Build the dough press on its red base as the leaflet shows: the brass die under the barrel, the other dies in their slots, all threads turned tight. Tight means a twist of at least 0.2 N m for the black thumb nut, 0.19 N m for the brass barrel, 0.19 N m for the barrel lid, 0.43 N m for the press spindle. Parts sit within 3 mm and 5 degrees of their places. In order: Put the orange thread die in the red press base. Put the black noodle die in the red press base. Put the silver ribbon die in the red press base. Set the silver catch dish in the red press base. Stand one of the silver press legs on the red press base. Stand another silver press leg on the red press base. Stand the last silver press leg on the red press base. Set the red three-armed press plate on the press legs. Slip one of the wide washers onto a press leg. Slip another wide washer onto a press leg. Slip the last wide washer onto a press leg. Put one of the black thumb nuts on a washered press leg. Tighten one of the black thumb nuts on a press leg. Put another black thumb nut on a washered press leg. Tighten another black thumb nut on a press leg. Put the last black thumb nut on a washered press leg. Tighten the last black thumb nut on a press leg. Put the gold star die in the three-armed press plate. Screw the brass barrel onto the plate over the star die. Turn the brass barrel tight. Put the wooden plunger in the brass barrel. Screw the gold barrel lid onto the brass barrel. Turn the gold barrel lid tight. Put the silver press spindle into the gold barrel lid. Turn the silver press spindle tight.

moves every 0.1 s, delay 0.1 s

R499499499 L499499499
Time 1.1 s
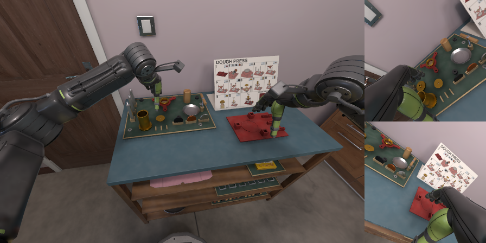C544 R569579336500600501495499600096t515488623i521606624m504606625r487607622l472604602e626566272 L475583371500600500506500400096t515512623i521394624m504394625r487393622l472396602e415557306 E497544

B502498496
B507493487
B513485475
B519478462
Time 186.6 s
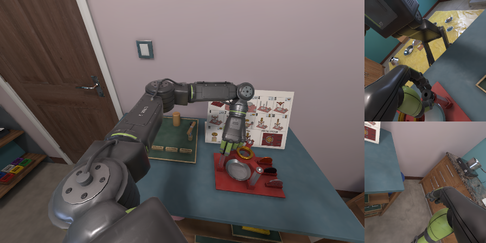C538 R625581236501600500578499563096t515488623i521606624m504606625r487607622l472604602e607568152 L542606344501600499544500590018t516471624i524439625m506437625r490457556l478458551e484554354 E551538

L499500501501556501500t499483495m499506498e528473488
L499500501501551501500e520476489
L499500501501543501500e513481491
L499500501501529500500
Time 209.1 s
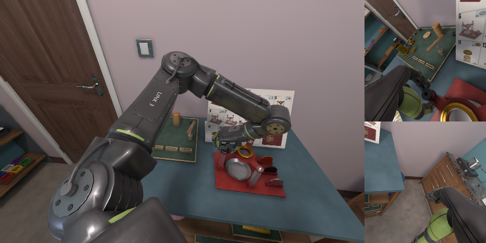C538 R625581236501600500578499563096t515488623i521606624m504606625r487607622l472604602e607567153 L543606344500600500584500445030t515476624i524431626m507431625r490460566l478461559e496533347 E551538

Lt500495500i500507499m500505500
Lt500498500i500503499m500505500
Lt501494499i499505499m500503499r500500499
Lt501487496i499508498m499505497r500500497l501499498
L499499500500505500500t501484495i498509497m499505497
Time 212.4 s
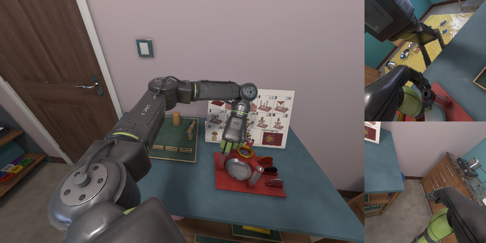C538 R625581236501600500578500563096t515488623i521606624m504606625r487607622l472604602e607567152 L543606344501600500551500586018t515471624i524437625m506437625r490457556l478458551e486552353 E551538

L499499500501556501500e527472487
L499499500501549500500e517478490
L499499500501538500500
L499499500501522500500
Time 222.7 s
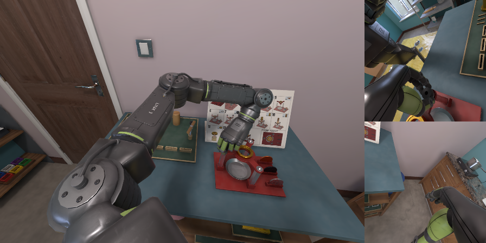C538 R625581236500600500578499563096t515488623i521606624m504606625r487607622l472604602e607567153 L543606344500600500579500561014t520468624i525436626m505440624r490457556l478458551e493547351 E551538

L497499501501522500500t489468485
L497499501501523500500e505495497
L497499501500519500500t488468485i496522491
L497499502
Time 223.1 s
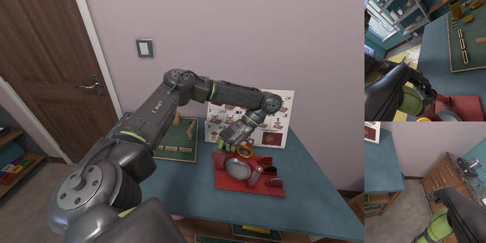C538 R625581236500600500578500563096t515488623i521606624m504606625r487607622l472604602e607567153 L543606344500600500595501533014t520468624i525436626m505441624r490457556l478458551e497544349 E551538

L497499502501504499500
L497499502501502499500
hold
Lt492482493i498513496m501504498
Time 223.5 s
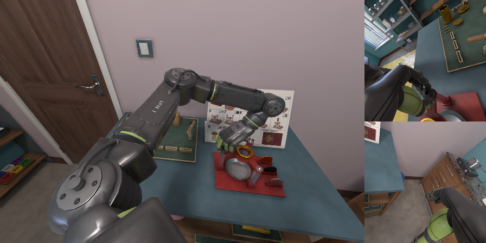C538 R625581236500600500578499563096t515488623i521606624m504606625r487607622l472604602e607568153 L543606344500600499597500525014t520468624i524435626m504441624r490457556l478458551e497544349 E551538

Lt499498500i500501500m500501500
Lt500502500i500498500m500498500
Lt499504500i500496500m500495500
L498500502501495500500t497507499i500494499m500491500r500501502l500501501
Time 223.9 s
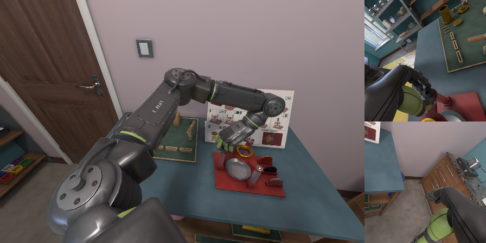C538 R625581236500600500578499563096t515488623i521606624m504606625r487607622l472604602e607568153 L543606344500600499597501524018t522471624i524433626m504441624r490457556l478458551e497544349 E551538

L498500502501483500500t494506500i500496499m501489501r500503503l500501503
L499500501500469499500t495504500i500499500m502492501r500502506e493502503
L498499500500455499500t497501500m502497501r500500504l501502506
L498499500501446499500t499499500i499502500r500500503l500500503e475505509
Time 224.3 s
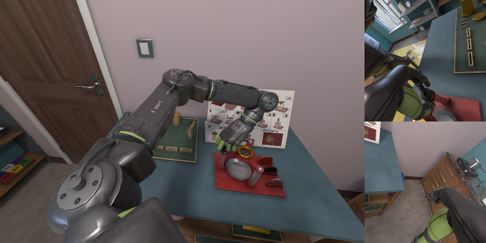C538 R625581236500600500578500563096t515488623i521606624m504606625r487607622l472604602e607568153 L543607344500600500583500555032t516477624i524429626m505429625r490459561l478460554e496545350 E551538

L498499500500444500500t499499500r500500502l500500503
L498499501500443500500m500501500r500500502l500500502e460501508
L498499500500443499500r500500502l501501503
L498498500500447499500r500500502l501500501e452499504
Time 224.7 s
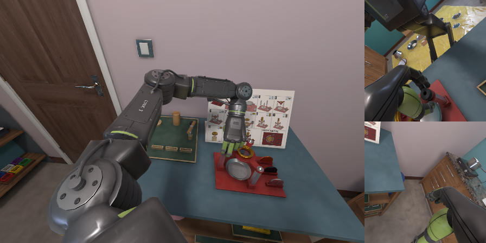C538 R625581236500600500578499563096t515488623i521606624m504606625r487607622l472604602e607567152 L543607345499600501513499599030t515476624i523431625m506430625r490459563l478461558e482546353 E551538

L498497499500456499500r500500502l501500501
L499498499500469499500
L500499499500486499500r500501501
L500499499500496499500
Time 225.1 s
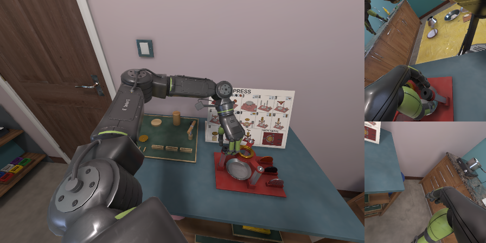C538 R625580236501600500578499563096t515488623i521606624m504606625r487607622l472604602e607567153 L543606345499600500457500590030t515476624i523431625m506431625r490459566l479461560e465546354 E551538

hold
hold
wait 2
L499499499
hold
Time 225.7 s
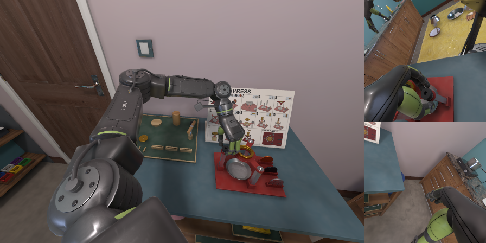C538 R625580236501600500578499563096t515488623i521606624m504606625r487607622l472604602e607567153 L543606345500600500456500590030t515476624i523431625m506431625r490460566l479461560e464546354 E551538

hold
Lt500496500i500505500m500505500
hold
Lt500496500i500505500m500505500
Lt500496500i500505500m500500499
Li501500500m500499500
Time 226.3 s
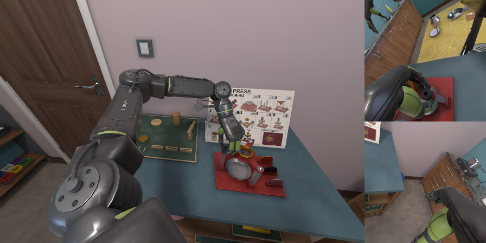C538 R625580236501600500578499563096t515488623i521606624m504606625r487607622l472604602e607567153 L543606344500600500456500590022t515472624i523435626m506434626r490460566l479461560e464546354 E551538

Lt500501500i500501500m500501500
Lt501488497i499508498m500508498r500500499l500500499
L499499499500502500500t502476491i498515495m500514495r500500497l500500497
L499499499500509500500t503467486i497518493m499518492
L499499500500517500500r500500497l501500497
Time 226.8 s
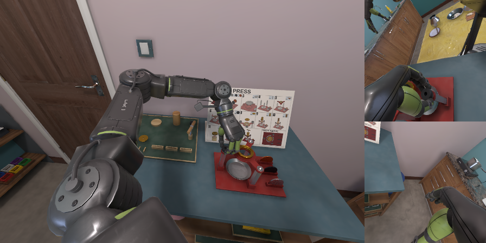C538 R625580236501600500578499563096t515488623i521606624m504606625r487607622l472604602e607567153 L543606344500600500457500590018t516469624i524437626m506435625r490460565l479461558e464546354 E551538

L499499500500521500500t502468486i497518494r500500497l501499498e521497500
L499499500500521500500i498518493l501499498
L499499500500522500500r500500497l500500498
L499499499500521500500
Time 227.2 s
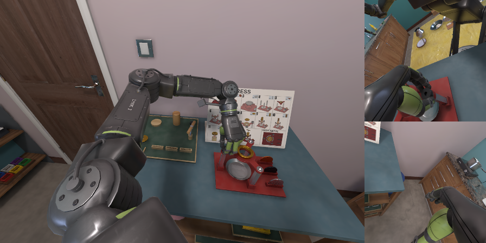C538 R625581236500600500578499563096t515488623i521606624m504606625r487607622l472604602e607568153 L543606345500600500484500599015t520468624i524437626m505438625r490460561l479460555e471546354 E551538

L498499499500513500500t495469486i496519493r500499497l500500498
hold
Lt492470486l500499498
hold
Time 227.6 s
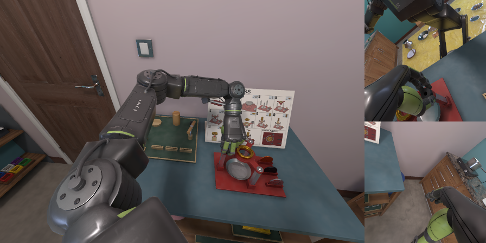C538 R625581236501600500578499563096t515488623i521606624m504606625r487607622l472604602e607567152 L543606344500600500503500600013t522467623i525438625m504438624r490459558l479460553e476547354 E551538

Lt494477491i497514495m501511495r500499499
Lt498492498i499505499m501504499r500499500l500500501
Lt500501500i500499500m500499500r500500501
L499499500t500503500i500497500m500497500r500501501
Lt500504500i500495500m500495500
Lt496506500i500494500m501493500r500500502l500500502
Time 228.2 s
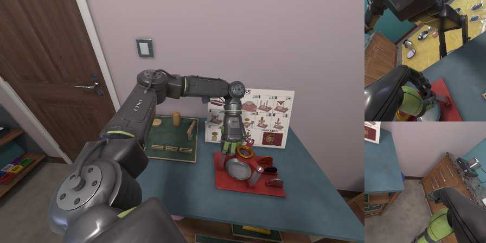C538 R625581236501600500578499563096t515488623i521606624m504606625r487607622l472604602e607567152 L543606344500600500503500600019t523470624i525435626m504436625r491459558l478459553e476547354 E551538

Lt494506500m501493500r500500504
Lt494503500i499498499m502498500l501502503
Ll501502503
Lt498496501i499506500m501504501r499500505l500501505
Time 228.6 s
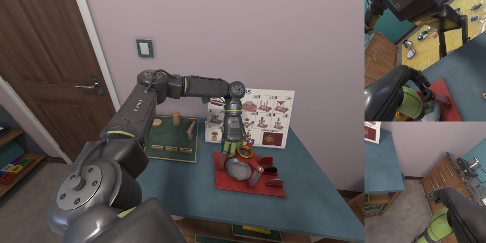C538 R625581236501600500578499563096t515488623i521606624m504606625r487607622l472604602e607568152 L543606345500600500504500600030t517475624i524430625m506430625r491460562l479461556e477547354 E551538

Li500504500m500504500
Lt499496500i500504500m500505500
Lt499495500i500505500m500506500
Lt500495500m500501500
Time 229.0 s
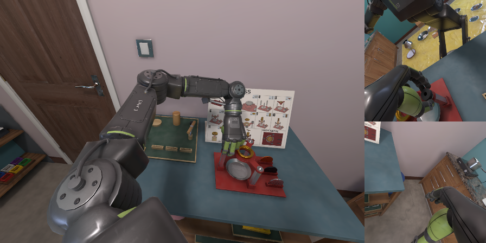C538 R625581236501600500578499563096t515488623i521606624m504606625r487607622l472604602e607568153 L543606344500600500504500600022t515472625i524434625m506434626r490460566l478461560e477547354 E551538

Lt500495498i500502499m500503498r500500499
Lt502482494i499507497m500509496r500500497l501500498
Lt502475491i498511496m499513495
L499499499500505500500t502477491r500500497l501499497
